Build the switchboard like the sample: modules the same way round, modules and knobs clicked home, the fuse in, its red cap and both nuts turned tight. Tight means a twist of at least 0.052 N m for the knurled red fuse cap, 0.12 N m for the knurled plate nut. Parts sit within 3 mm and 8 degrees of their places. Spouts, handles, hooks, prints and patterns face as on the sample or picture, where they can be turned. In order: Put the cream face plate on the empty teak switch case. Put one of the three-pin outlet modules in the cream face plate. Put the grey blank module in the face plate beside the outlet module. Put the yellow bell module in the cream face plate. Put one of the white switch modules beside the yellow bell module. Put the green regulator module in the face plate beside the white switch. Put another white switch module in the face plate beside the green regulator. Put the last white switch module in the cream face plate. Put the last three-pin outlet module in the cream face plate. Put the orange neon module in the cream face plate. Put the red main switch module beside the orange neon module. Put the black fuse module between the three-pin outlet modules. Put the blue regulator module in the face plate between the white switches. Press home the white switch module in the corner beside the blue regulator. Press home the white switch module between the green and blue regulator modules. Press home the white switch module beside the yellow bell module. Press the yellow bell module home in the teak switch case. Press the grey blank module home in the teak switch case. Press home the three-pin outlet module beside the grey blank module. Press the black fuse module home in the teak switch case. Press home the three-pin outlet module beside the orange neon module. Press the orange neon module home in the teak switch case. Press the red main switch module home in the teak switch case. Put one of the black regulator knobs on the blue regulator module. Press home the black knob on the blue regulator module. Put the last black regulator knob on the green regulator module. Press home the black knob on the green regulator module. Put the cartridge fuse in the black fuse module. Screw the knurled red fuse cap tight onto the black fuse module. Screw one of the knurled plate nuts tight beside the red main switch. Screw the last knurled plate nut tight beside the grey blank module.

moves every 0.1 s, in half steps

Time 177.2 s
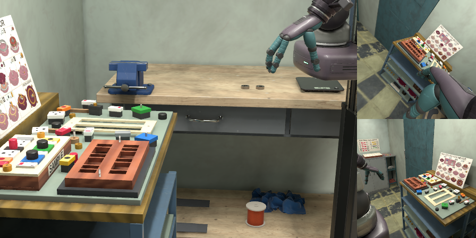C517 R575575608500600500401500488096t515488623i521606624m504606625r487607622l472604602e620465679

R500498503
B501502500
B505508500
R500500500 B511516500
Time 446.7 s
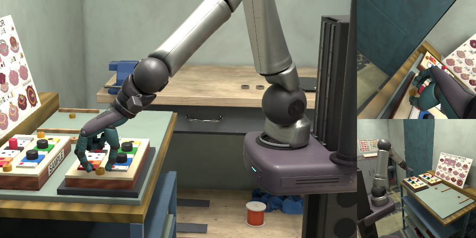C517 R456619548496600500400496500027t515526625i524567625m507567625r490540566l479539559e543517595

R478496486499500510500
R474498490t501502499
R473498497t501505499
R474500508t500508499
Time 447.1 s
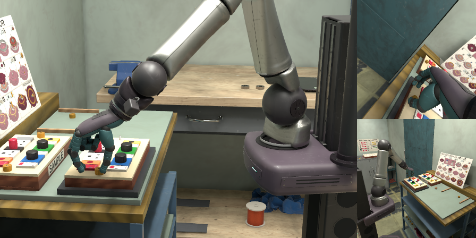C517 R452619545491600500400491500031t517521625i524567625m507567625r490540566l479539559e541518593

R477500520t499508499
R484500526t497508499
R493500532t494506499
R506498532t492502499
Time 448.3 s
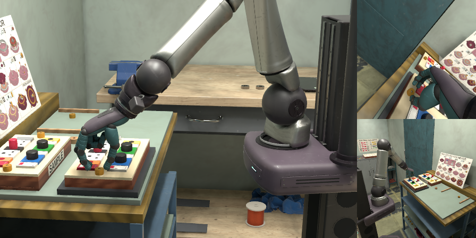C517 R456619550495600500400495500025t515527624i524567625m507567625r490540566l479539559e543517596

R507500495499500489500t501499500
hold
hold
Rt499501500
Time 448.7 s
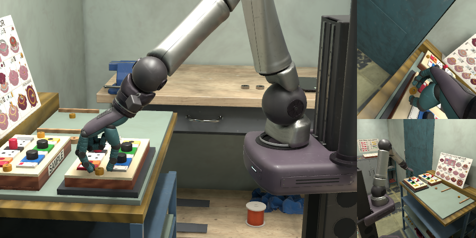C517 R457620549500600500400500500026t515526624i524567625m507567625r490540566l479539559e542517597

hold
R501496501500498500500
R501494501500492500500
R499494501500480500500
R500496503500466500500
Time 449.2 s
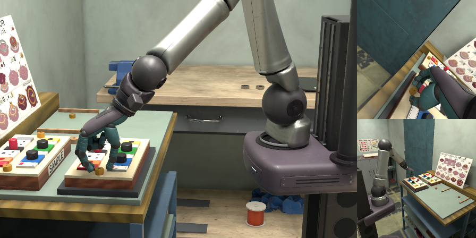C517 R457619548500600500400500493026t515527624i524567625m507567625r490540566l479539559e542517598

R500498503500452500500
R503498503500438500500
R502498504500428500500
R502500504499420501500
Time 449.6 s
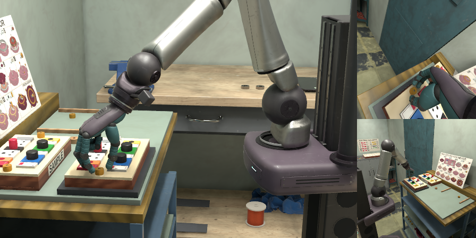C517 R457619548501600501409501458026t515527624i524567625m507567625r490540566l479539559e539517605

R500498503499418501500e430540628
R500496503497416500500
R500494503497408500500
R500494506497400500500
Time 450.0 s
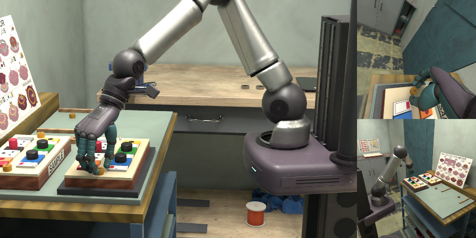C517 R457619548500600501441501419026t515527624i524567625m507567625r490540566l479539559e526526627

R500494506497408500500
R500496506497424500500i500501500
R500504503497442500500t501506499i500498500m500497500r500500499l500500499
R501510501500456500500t500504500i500496500m500496500r501500500l500499500
